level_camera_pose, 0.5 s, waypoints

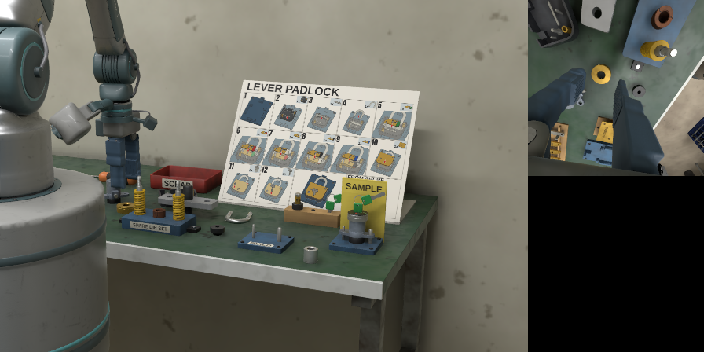R -304 443 1675, 0 100 0, -35 0 -94, 47. Base. Camera 518, 0 25 97, 100 -1 0
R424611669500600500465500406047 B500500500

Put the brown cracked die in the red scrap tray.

R438599650500600500465500406032
